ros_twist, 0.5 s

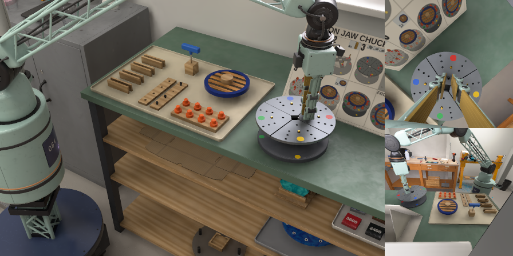R 1037 -78 122, 1 0 -100, 12 -99 1, 18. Base. Camera 779 -1314 1025, -7 78 -62, 100 6 -4

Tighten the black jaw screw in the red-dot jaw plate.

twist: {linear: {x: 0.000, y: 0.001, z: 0.000}, angular: {x: 0.00, y: 0.00, z: 0.75}}
gripper: {position: 0.016}
cmd_vel: {linear: {x: 0.000, y: 0.000}, angular: {z: 0.000}}
